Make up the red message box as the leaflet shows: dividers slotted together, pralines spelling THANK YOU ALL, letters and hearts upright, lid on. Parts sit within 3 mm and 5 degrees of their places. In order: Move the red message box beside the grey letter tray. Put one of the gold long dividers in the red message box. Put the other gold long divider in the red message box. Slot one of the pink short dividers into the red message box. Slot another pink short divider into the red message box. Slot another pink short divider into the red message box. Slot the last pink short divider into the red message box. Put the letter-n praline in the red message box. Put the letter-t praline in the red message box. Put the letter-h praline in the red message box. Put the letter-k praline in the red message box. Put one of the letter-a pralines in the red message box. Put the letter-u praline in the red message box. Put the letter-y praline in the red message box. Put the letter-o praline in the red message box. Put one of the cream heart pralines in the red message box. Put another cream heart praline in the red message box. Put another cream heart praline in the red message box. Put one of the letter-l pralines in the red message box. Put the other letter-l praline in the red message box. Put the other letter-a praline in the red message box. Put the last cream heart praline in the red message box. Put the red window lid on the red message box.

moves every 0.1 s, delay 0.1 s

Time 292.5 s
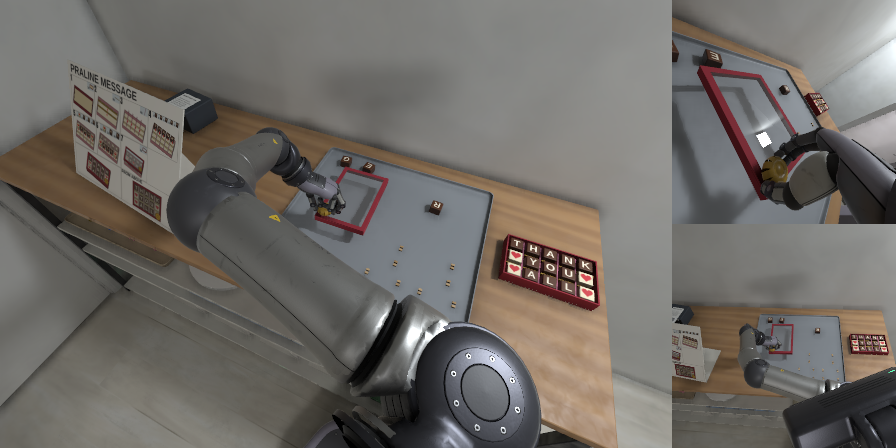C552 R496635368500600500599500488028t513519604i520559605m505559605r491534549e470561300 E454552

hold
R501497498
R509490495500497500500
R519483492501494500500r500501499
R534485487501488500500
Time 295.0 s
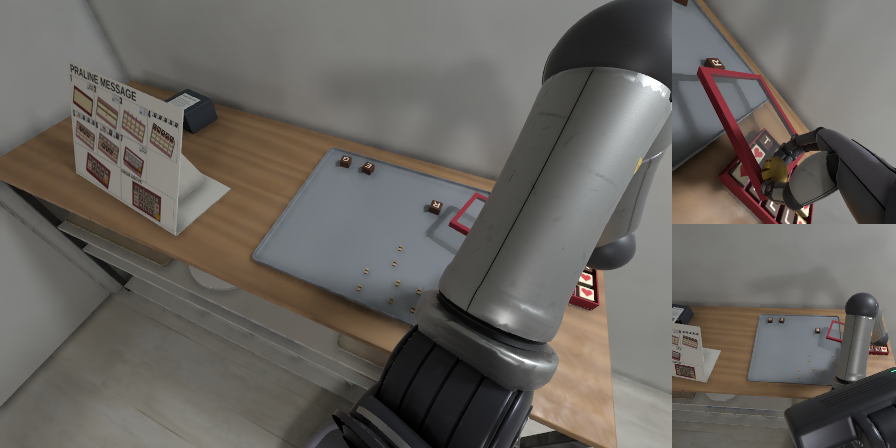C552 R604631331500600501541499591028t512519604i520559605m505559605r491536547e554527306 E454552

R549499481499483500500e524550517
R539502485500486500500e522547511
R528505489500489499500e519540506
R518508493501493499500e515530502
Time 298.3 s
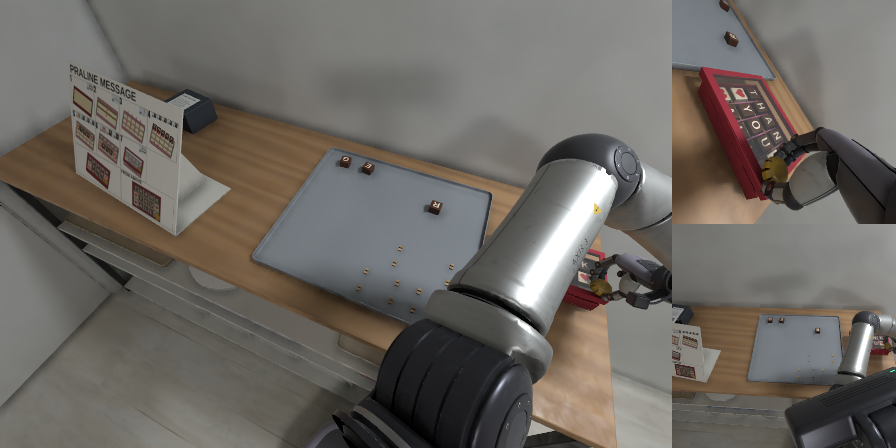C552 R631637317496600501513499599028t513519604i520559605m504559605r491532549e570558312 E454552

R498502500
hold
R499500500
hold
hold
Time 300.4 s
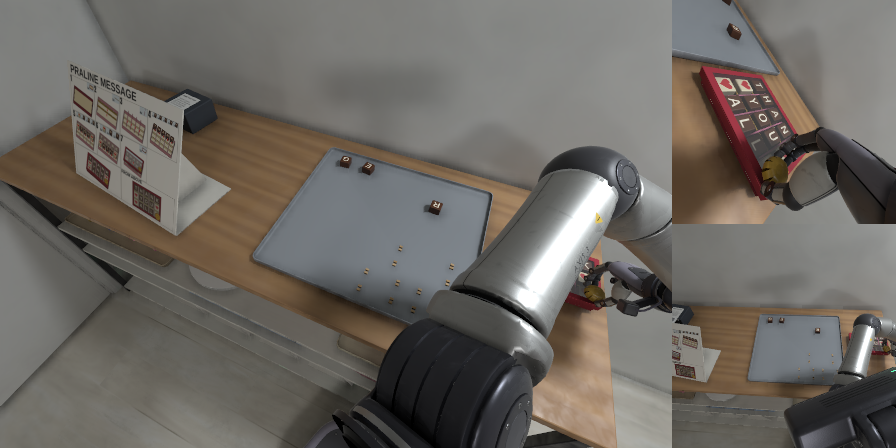C552 R631643317496600501513499599030t512517605i520560606m504560605r491532549e572562311 E454552

Rt500497500i500504500m500504500
R499498500t500492500i500508500m500508500r500500502
R499494500t500489500i500511500m501511500r500501504
R498488500
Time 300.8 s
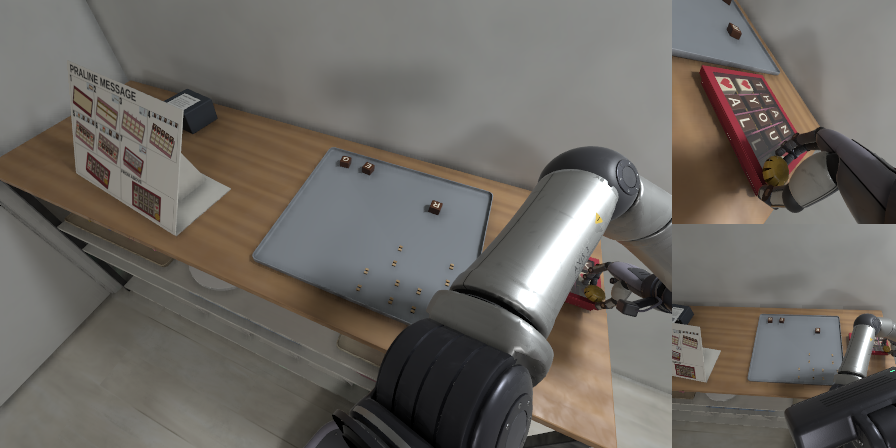C552 R631642317496600501513499599046t512510605i520568606m504569605r491532551e572561311 E454552

R497479500t500495500r500501504
R495471501r500501503
R489464503
R481460506r500501501
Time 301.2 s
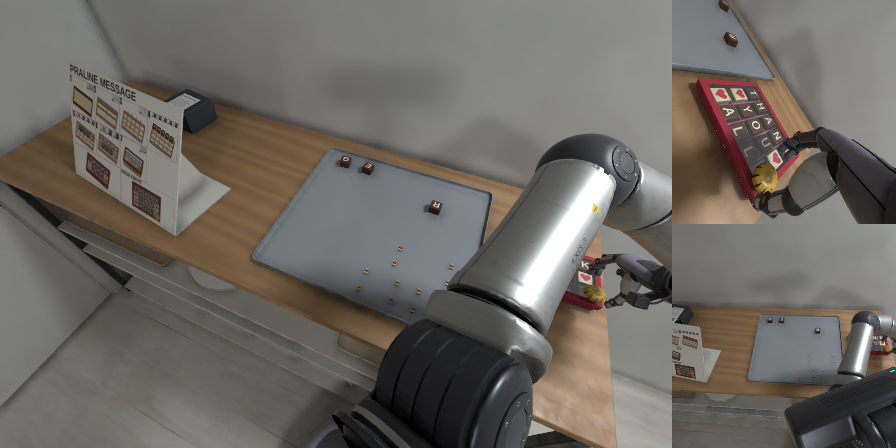C552 R630633318496600501513499599056t512505605i520573606m505573605r491533555e568556312 E454552

R468458512t500501500e470461508
R457459516
R448466519
R445474520
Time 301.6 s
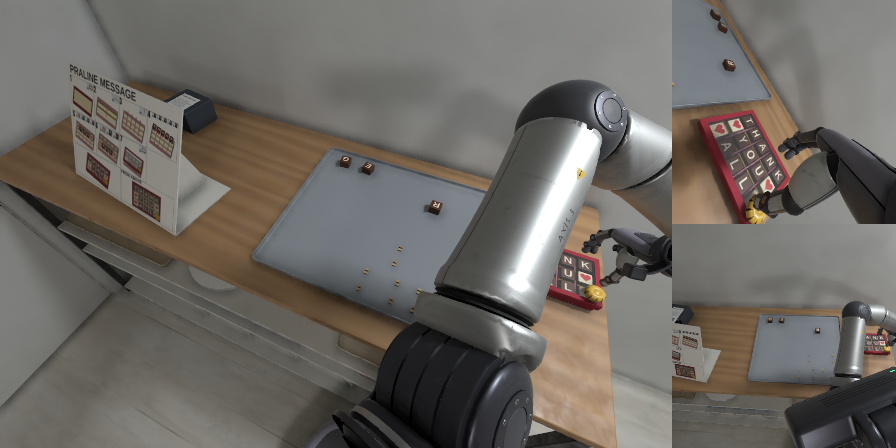C552 R616619323496600501513499599055t512505605i520573606m505573605r491534555e555541316 E454552

R447486519
R453494517
R463498513
R473499510
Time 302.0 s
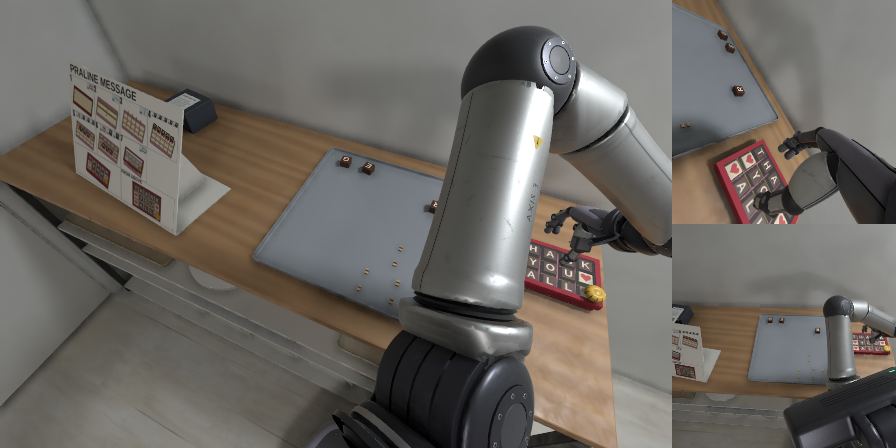C552 R601615329496600501513499599055t512506605i520573606m505573605r491534555e542534317 E454552

R482499506
R488499504
R493499502
hold
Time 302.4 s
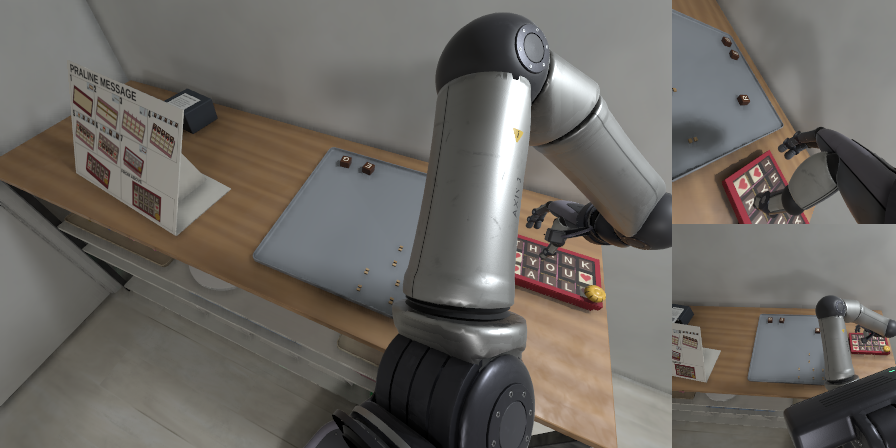C552 R595615331496600501513499599055t512506605i520573606m505573605r491534555e535532317 E454552

R497500500
hold
hold
hold
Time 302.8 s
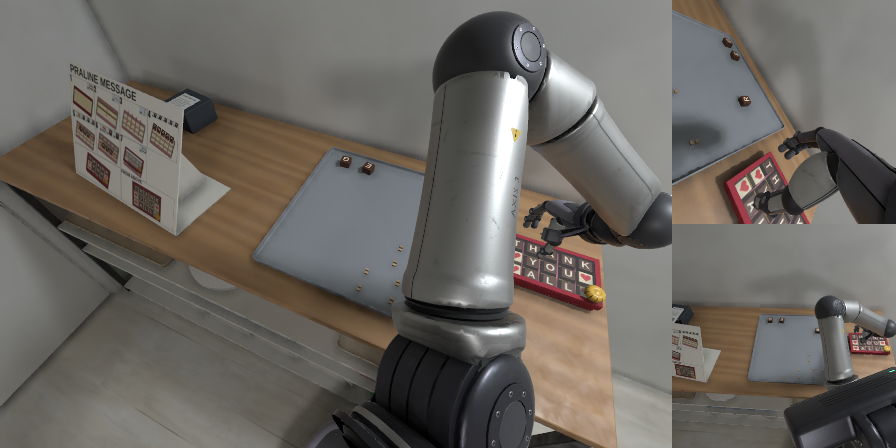C552 R594616332496600501513499599055t512506605i520573606m505573605r491534555e535532317 E454552

hold
hold
hold
hold
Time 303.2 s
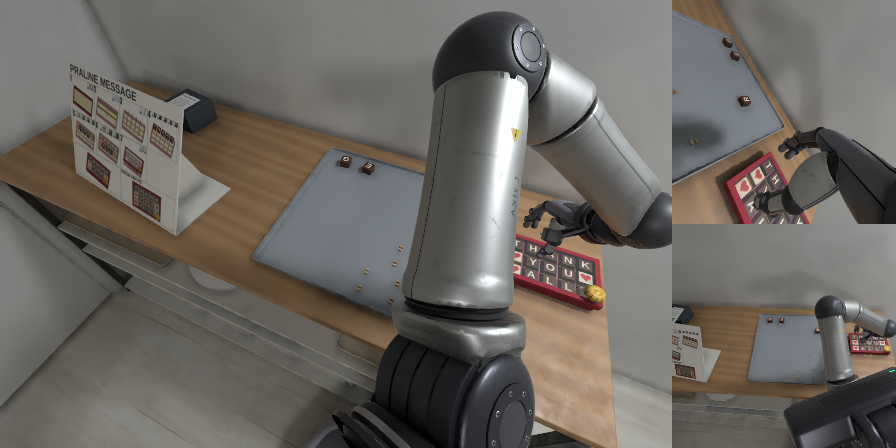C552 R594616332496600501513499599055t512506605i520573606m505573605r491534555e535532317 E454552

hold
hold
hold
hold
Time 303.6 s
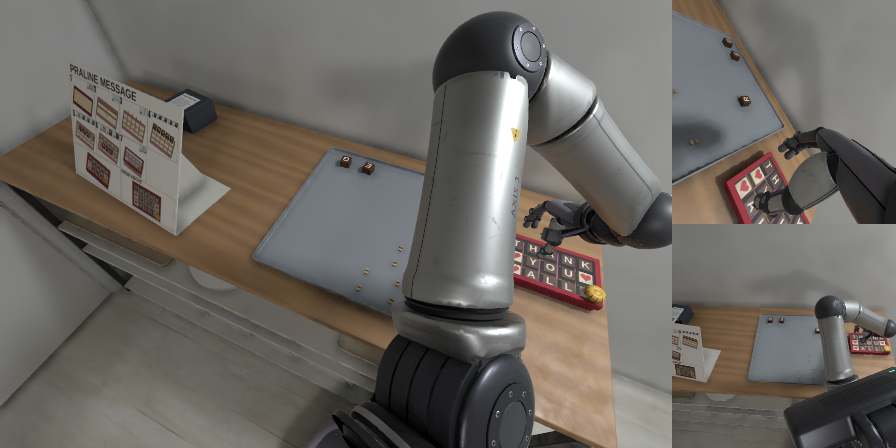C552 R594616332496600501513499599055t512506605i520573606m505573605r491534555e535532317 E454552

done
